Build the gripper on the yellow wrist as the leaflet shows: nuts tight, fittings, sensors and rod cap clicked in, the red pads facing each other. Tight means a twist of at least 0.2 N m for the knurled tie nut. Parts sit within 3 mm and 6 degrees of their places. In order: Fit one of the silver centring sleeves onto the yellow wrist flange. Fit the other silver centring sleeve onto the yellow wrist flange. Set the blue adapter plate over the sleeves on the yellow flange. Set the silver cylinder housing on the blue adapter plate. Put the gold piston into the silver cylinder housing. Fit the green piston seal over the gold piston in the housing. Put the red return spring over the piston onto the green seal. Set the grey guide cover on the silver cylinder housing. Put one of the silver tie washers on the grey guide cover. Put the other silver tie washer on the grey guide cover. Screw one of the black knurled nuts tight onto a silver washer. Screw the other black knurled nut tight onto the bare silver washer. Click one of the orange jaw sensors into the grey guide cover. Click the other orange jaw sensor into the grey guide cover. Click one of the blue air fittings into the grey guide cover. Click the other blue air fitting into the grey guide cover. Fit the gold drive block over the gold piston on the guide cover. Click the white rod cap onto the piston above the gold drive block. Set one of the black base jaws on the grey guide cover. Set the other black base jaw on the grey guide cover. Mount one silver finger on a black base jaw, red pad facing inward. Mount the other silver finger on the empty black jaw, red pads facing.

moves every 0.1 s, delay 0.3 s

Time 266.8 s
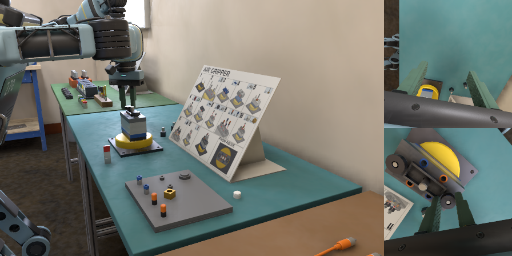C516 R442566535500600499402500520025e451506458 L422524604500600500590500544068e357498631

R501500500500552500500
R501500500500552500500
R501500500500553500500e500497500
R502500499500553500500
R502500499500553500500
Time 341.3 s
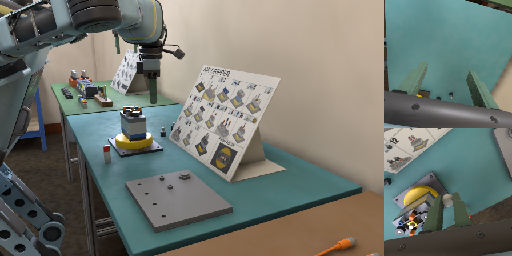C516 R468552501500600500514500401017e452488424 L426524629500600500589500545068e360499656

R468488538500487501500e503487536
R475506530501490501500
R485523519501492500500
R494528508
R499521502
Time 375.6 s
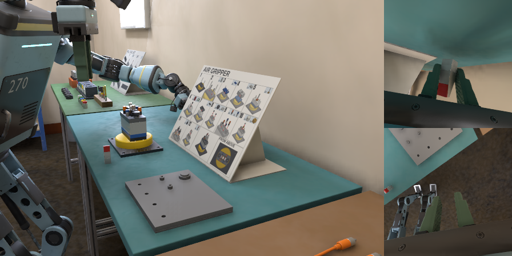C516 R449524411500600500510500401023e385488371 L508587584558558442571500570026e403542636

L499501501
hold
hold
hold
L500506500
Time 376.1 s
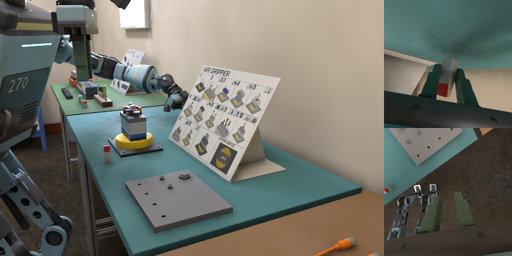C516 R449524411500600500510500401023e385488371 L502588589557557442571500570026e398541640

L500512500
L500512500
L500508500
hold
hold
hold
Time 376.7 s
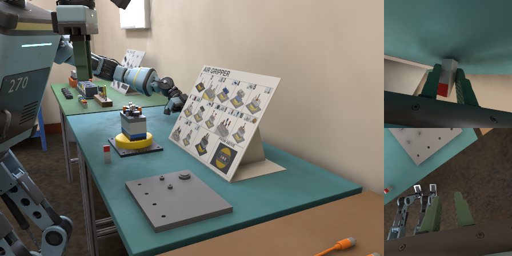C516 R449524411500600500510500401023e385488371 L502592589557558442571500570026e398543639

L500503499500500500516
hold
hold
L500500500
hold
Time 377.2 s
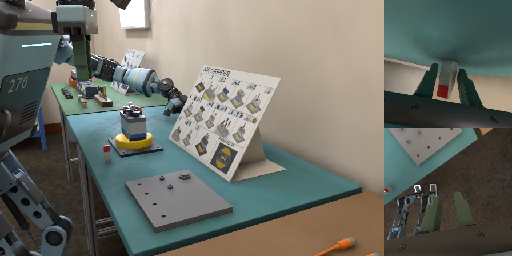C516 R448524411500600500510500401023e385488371 L502593589558557442571500570040e398543639

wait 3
L500499500
L500493500
L500486501
L500478500
L500472500
L500473500
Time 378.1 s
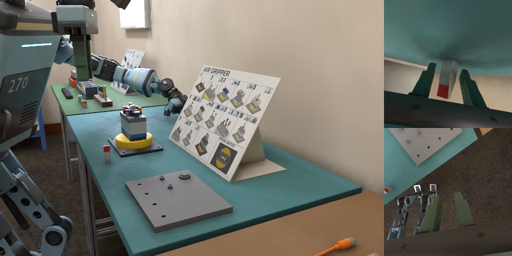C516 R449524411500600500510500401023e385488371 L502592589558557442571500570042e398543639

L500479500
L500489500
L500496500
hold
hold
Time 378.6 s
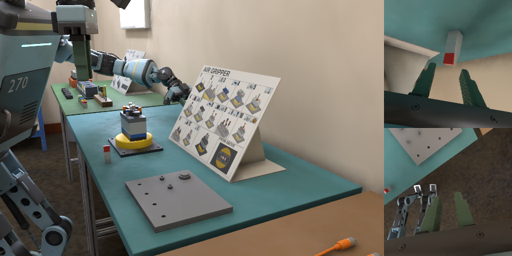C516 R448524411500600500510500401023e385488371 L502579589558557442571500570042e397537642

L500497500502498503489
L500493501504496505500
L501492501507493507500
L500496501509491510500
L501497502509489512500
L501497502509489512500
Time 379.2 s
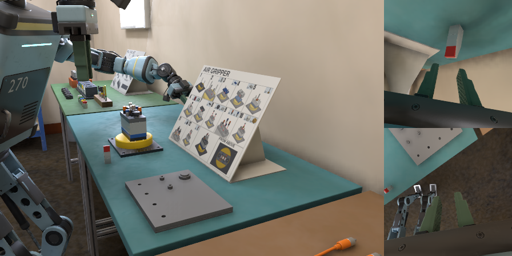C516 R449524411500600500510500401023e385488371 L502577590557563447568500573031e399533643

L501497502509489512500
L500497501509489513500
L500498501508489514500
L499498501507489514500
L499497501506489514500
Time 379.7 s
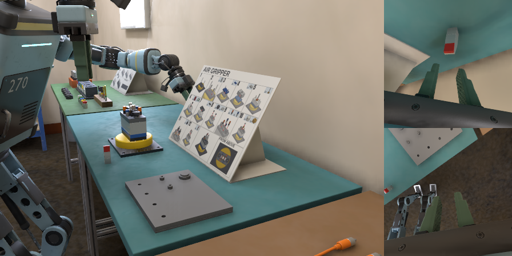C516 R449524411500600500510500401023e385488371 L502575590551580468554500584031e405530640

L499497500506489514500
L499497499506489515500
L499497499505489515500
L499496499504489515500
L498496499504489515500
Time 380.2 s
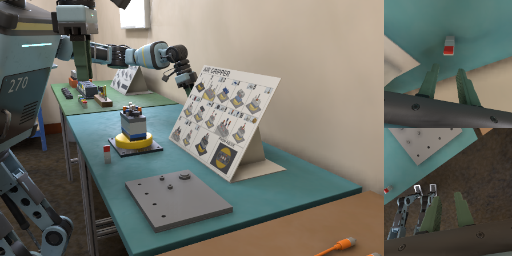C516 R448524411500600500510500401023e385488371 L502573591532594488534500594031e416528632

L498500499503490514500
L499507499502492511500
L499513499501496506500
L500516500
L500512501
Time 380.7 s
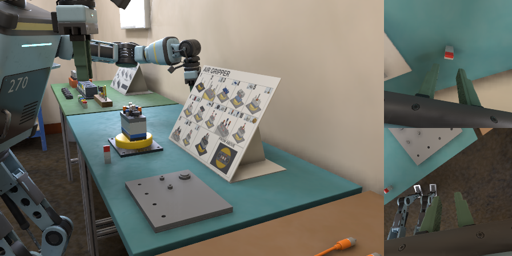C516 R448524411500600500510500401023e385488371 L501572591506600499514500599031e428525621

L500504500500500500500
hold
hold
L500511501
L500522501
